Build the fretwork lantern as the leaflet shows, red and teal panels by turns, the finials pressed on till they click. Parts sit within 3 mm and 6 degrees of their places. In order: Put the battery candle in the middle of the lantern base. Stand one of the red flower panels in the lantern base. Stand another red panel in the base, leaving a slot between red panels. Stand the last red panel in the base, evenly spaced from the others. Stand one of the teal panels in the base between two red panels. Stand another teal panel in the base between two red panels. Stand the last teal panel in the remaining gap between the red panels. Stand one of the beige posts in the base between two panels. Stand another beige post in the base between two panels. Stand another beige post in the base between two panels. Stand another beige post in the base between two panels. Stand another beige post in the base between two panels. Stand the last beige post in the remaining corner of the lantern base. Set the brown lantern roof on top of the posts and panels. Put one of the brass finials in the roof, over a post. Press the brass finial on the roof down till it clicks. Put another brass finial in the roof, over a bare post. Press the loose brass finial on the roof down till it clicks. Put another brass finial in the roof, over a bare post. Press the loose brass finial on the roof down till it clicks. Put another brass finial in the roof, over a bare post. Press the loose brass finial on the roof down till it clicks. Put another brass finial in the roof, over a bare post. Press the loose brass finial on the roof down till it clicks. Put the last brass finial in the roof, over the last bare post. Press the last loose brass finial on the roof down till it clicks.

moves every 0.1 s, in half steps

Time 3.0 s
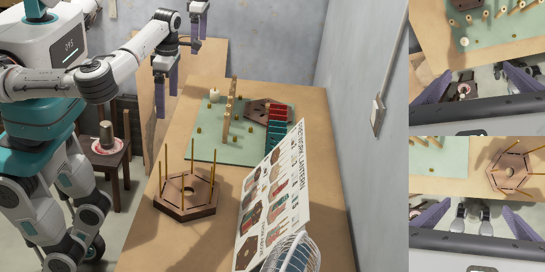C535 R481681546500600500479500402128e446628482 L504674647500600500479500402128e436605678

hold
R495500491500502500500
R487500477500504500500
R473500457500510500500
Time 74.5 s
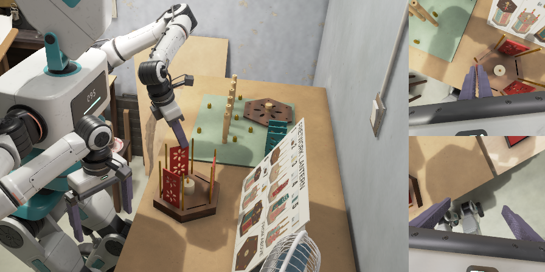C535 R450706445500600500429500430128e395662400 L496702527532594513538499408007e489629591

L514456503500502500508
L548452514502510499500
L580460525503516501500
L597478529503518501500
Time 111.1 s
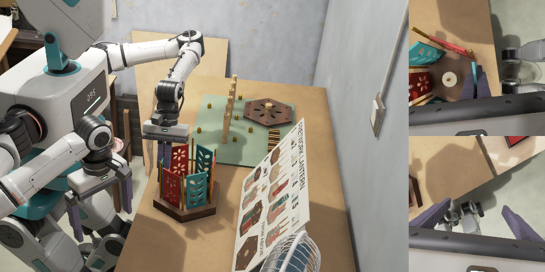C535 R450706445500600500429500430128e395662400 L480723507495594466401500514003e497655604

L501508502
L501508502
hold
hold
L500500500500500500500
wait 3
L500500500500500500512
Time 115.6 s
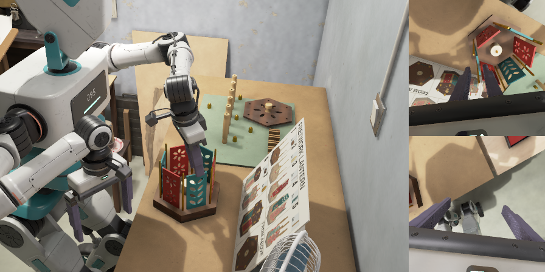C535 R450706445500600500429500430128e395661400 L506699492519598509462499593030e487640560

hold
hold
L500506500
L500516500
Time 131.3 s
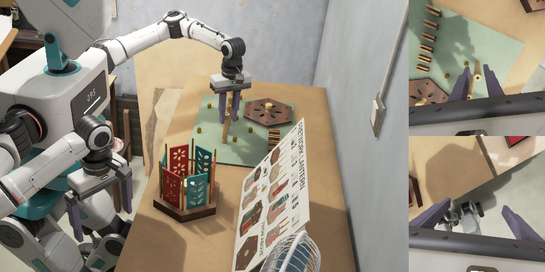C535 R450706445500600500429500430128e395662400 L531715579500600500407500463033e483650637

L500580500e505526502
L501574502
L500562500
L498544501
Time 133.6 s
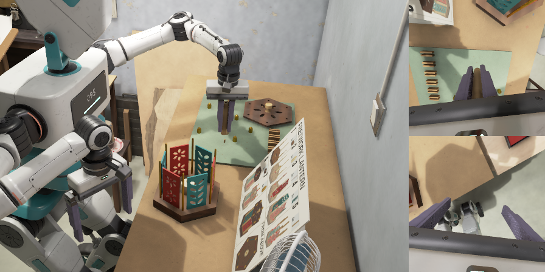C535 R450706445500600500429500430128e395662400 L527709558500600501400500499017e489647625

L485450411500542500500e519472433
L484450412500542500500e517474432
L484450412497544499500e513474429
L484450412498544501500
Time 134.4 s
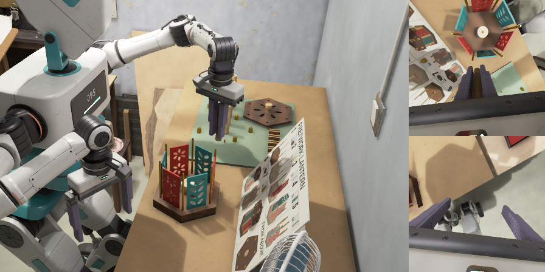C535 R450706445500600500429500430128e395662400 L519689521500600501418500557017e493637590

L482488402498548501500e490494405
L484498403497546499500e485502410
L486506413497542499500
L487512428499536498500
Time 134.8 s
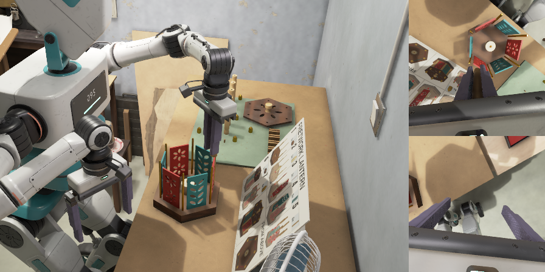C535 R450706445500600500429500430128e395662400 L514689499499600500446499584017e489638569

L491516454499522498500
L498516477497510499500
L502510493497504499500
hold
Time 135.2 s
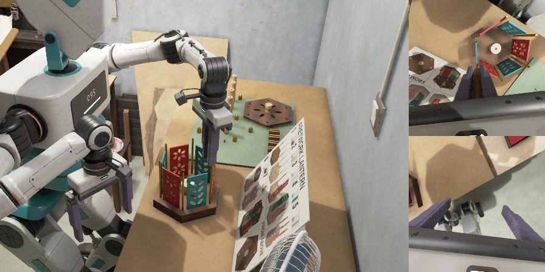C535 R450706445500600500429500430128e395662400 L513691494500600500453501588017e488640563

L500500500500500500500
hold
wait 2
L500502500501500502500
L500506500
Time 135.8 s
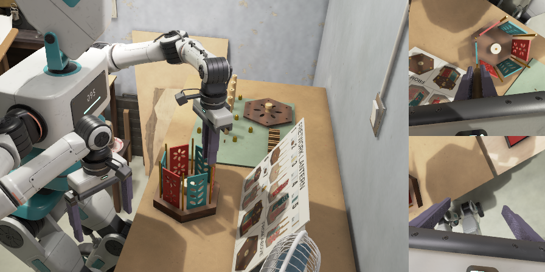C535 R450706445500600500429500430128e395662400 L513692494499600500453500588017e488640563

L499510498
L500510500
L500510500
L500510500
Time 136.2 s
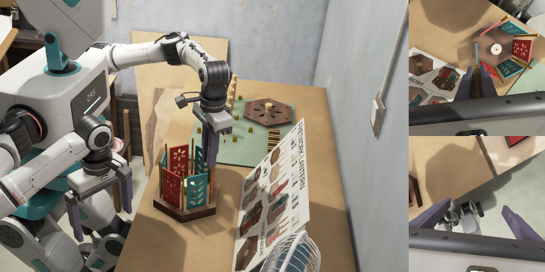C535 R450706445500600500429500430128e395662400 L513694494499600500453500588017e488641563

L500510500
hold
hold
hold
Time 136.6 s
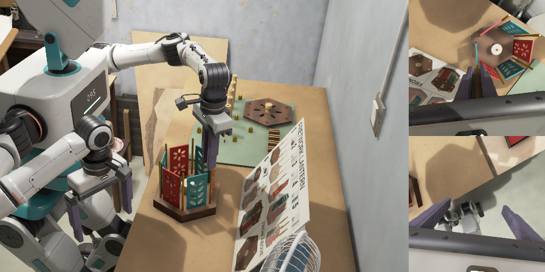C535 R450706445500600500429500430128e395662400 L513695494499600500453500588017e489642564

L500516500
L500538500
L502564499e511522513
L502582499500500500500
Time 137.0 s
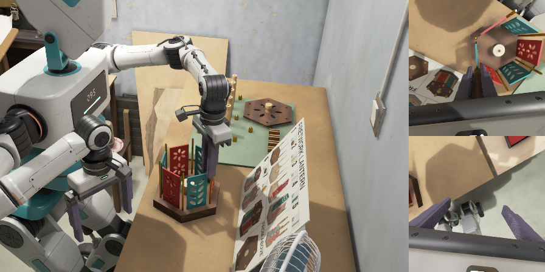C535 R450706445500600500429500430128e395662400 L514705494499600500453500588017e490645565

L500590500
L501588502499500498500
L501576502
L500560500
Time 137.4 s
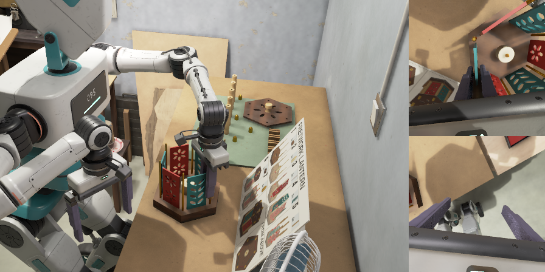C535 R450706445500600500429500430128e395662400 L514723494500600500453500588017e493654567

L502542499
L502526499
hold
L501504502
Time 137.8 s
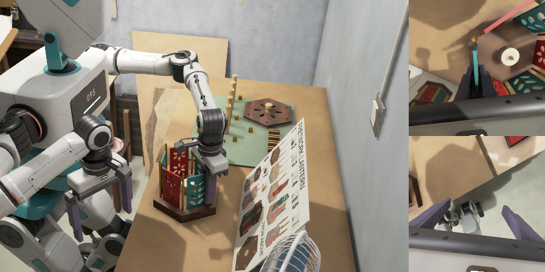C535 R450706445500600500429500430128e395662400 L514727494500600500453500588017e494657567

Le499494498
hold
hold
L500500500
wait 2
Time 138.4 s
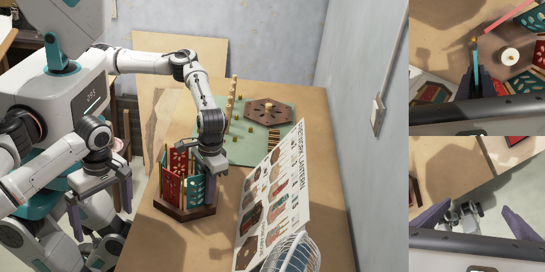C535 R450706445500600500429500430128e395662400 L514727494500600500453500588017e494656567

hold
L500500500500500500510
L500500500500500500509
hold
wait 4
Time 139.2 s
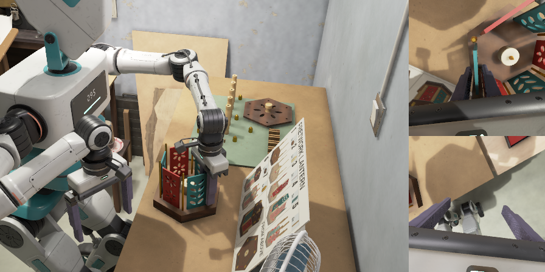C535 R450706445500600500429500430128e395662400 L514727494500600500453500588026e494656567

L500490500
L500476500
L500452500
L501432502
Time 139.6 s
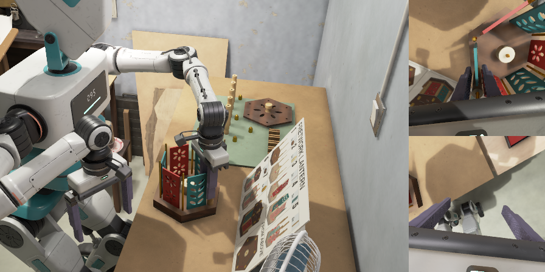C535 R450706445500600500429500430128e395662400 L514720494501600500453500588026e493654567

L500420500
L499418498e486458490
L499416498e483456489
L501416502500500500507e483460489
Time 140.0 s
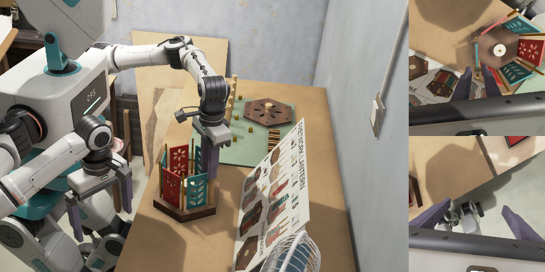C535 R450706445500600500429500430128e395662400 L514701494501600500453501588026e491645565

L505432530e496468519
L510454565500498500500e511476558
L514476593501496502500e517484590
L513492602501496502500
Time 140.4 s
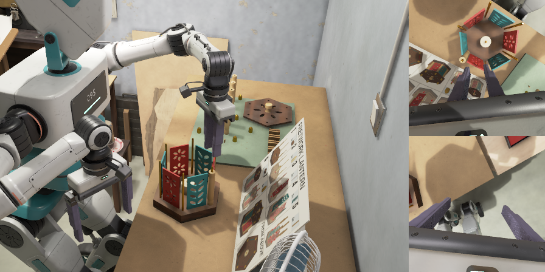C535 R450706445500600500429500430128e395662400 L516693506500600500451501587033e492639577

L513500606501494502500
L513502606
L515504606503496501500e498506595
L515508606503496501500e491506593
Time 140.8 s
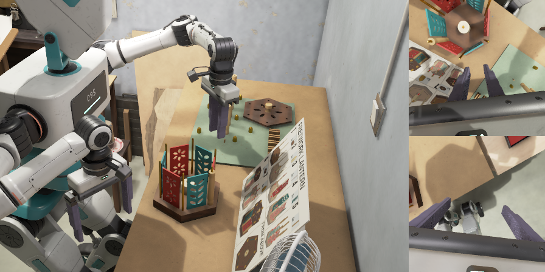C535 R450706445500600500429500430128e395662400 L520693532500600500448500585033e494641599

L513512606501496502500e486508591
L513514606501496502500
L515514606502496499500
L515514606502494499500
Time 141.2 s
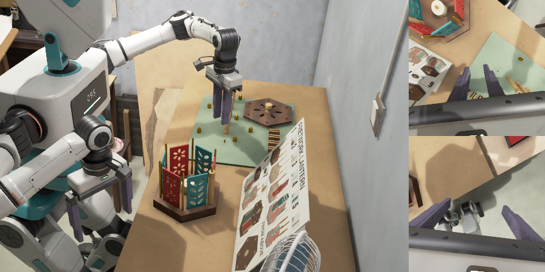C535 R450706445500600500429500430128e395662400 L524696555501600500445501584033e491644619

L515512606
L514512604501496502500e466516569
L514514604503496501500e464514563
L514514604503496501500e463518559
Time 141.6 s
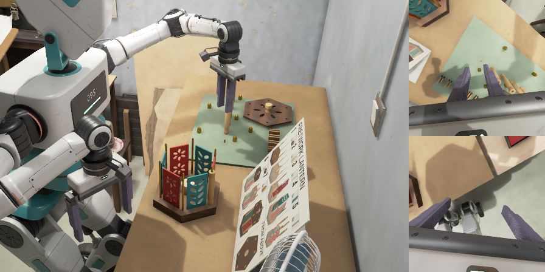C535 R450706445500600500429500430128e395662400 L527699575500600500443500582033e484648635

L513514596503496501500
L512514583500496500500
L507516557
L505514535502498499500
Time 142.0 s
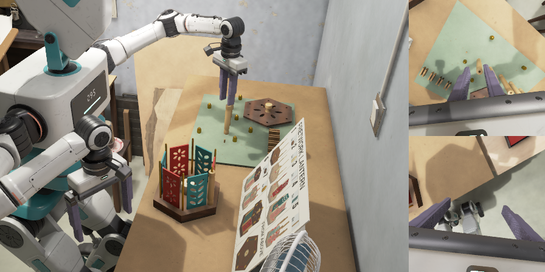C535 R450706445500600500429500430128e395662400 L530703594500600500441500581033e478652644

L503510514
L501504504
hold
hold
L499510498
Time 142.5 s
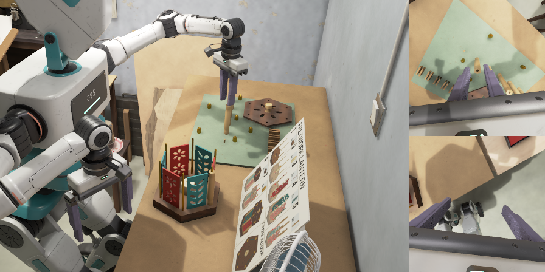C535 R450706445500600500429500430128e395662400 L530703595500600500441500580033e477653645

L497524497
L497544499
L500560500
L500576500498500501500e497520508
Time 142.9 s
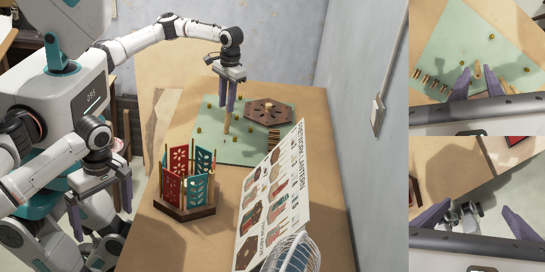C535 R450706445500600500429500430128e395662400 L530712595500600501441499580033e477656646

L500584500e495520508
L500578500
L500564500
L500544500
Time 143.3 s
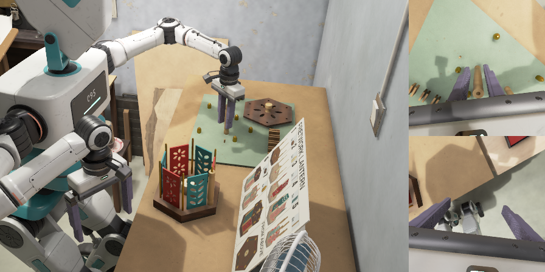C535 R450706445500600500429500430128e395662400 L530729595499600500441500580033e477661647

L500526500
L500512500
hold
hold
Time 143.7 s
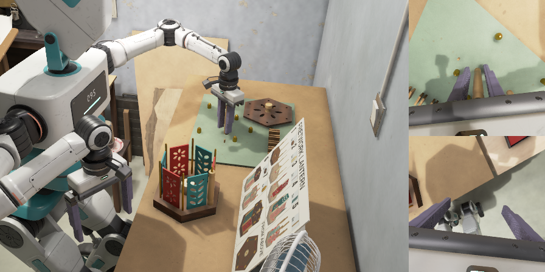C535 R450706445500600500429500430128e395662400 L530732595500600500441500580033e476662648

L500500500500500500467
hold
hold
hold
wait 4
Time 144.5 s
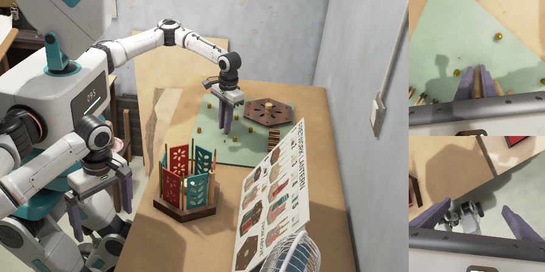C535 R450706445500600500429500430128e395662400 L530733595500600500441500580018e476662648

L500474500
L498446494
L490432469500508500500
L482432441500520500500
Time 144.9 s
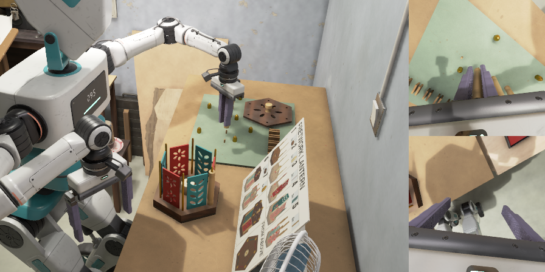C535 R450706445500600500429500430128e395662400 L529723592500600500442500582018e477660647

L477438417500526500500e532466460
L472446406500530500500e535464452
L470452404500530500500e537468445
L469454403500530500500
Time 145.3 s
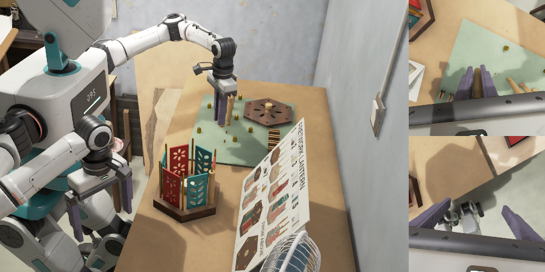C535 R450706445500600500429500430128e395662400 L523711573500600500461500592018e484652637

L471452402500532500500
L471450402498532501500
L472452404499530503500e527466425
L471452402498530501500e523464420
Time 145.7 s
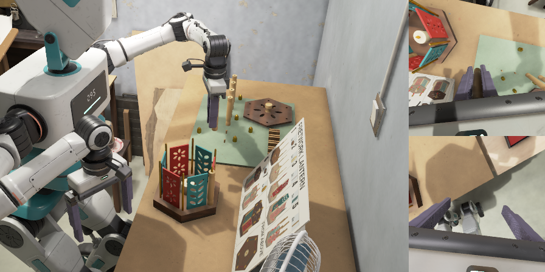C535 R450706445500600500429500430128e395662400 L516700552500600500484500599018e491646621

L471452402500532500500e518468418
L469454403500532500500e514470413
L470460400498530501500e509474411
L469470396498532501500e506480408
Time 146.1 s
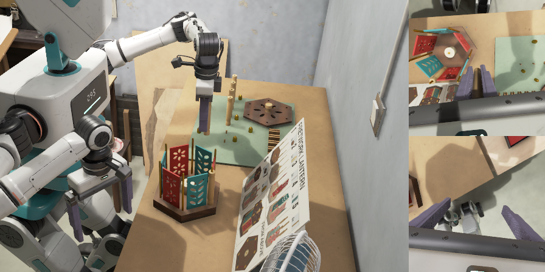C535 R450706445500600500429500430128e395662400 L509691533500600501505499600018e493639602

L469484396499534498500e500486406
L468494394499534498500e495492403
L467498393497534499500e490498401
L467500393498532501500e482500402
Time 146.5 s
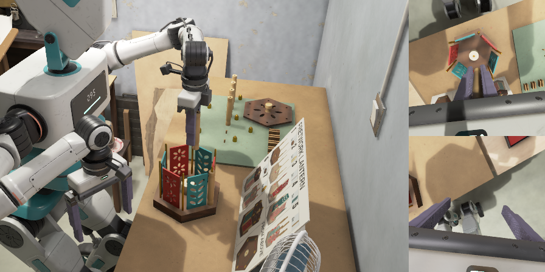C535 R450706445500600500429500430128e395662400 L501688507500600501533499594018e492637579

L472506404497530499500
L477510417497526499500
L486516446497518499500
L491518471499508498500
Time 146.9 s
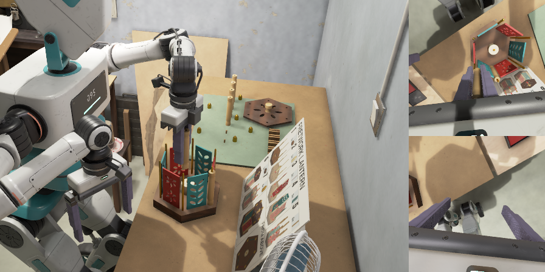C535 R450706445500600500429500430128e395662400 L495690490500600501551500586018e487639562

L498512490
L499504498498502501500
hold
hold
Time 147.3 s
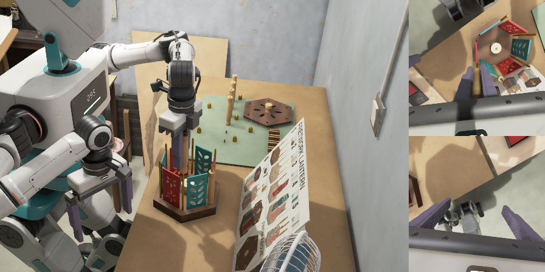C535 R450706445500600500429500430128e395662400 L494691489500600500552500585018e487640562

hold
L500502500
L498504501503500501500
L498506501
L498508501
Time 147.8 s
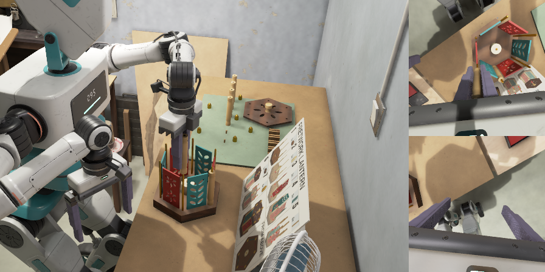C535 R450706445500600500429500430128e395662400 L494692489499600501552500585018e487640561

L500510500
L500510500
L500508500
L500508500
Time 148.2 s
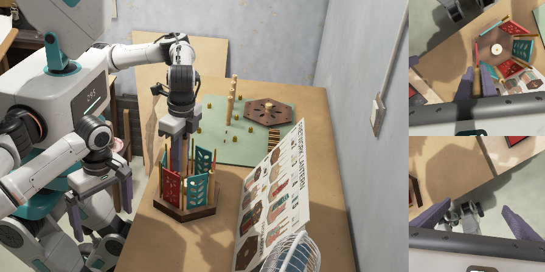C535 R450706445500600500429500430128e395662400 L494694489499600501552500585018e487641562

hold
hold
hold
L501516502
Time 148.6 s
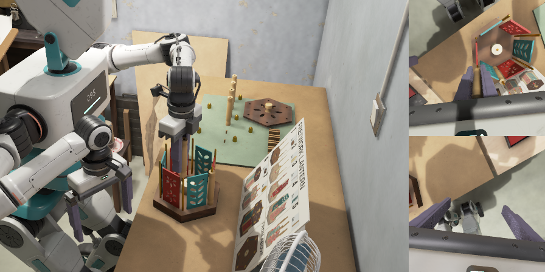C535 R450706445500600500429500430128e395662400 L494695489499600501552500585018e488641562

L501538502e507512508
L500564500e512524508
L500582500e514534510
L500590500
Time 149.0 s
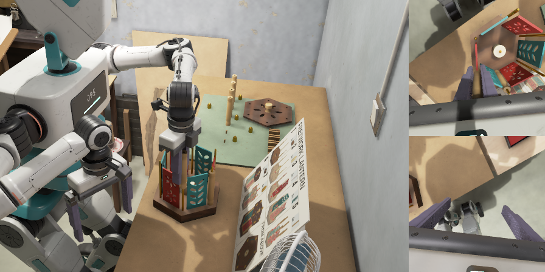C535 R450706445500600500429500430128e395662400 L494708489499600501552499585018e490647563

L502588499
L501576502
L502562499
L500542500
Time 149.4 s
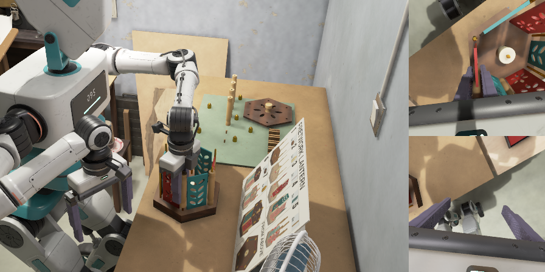C535 R450706445500600500429500430128e395662400 L494724489500600501552499585018e492655563

L500526500
L500512500498500501500
hold
hold
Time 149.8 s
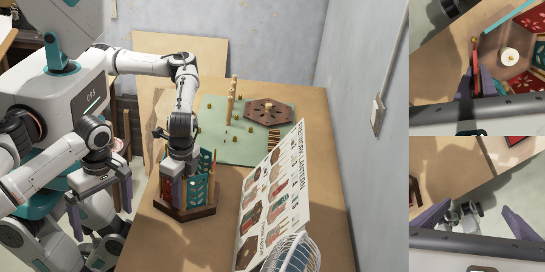C535 R450706445500600500429500430128e395662400 L494727489500600500552500585018e493657564

hold
L500500500500500500500
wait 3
L500500500500500500510
L500500500500500500508
hold
hold
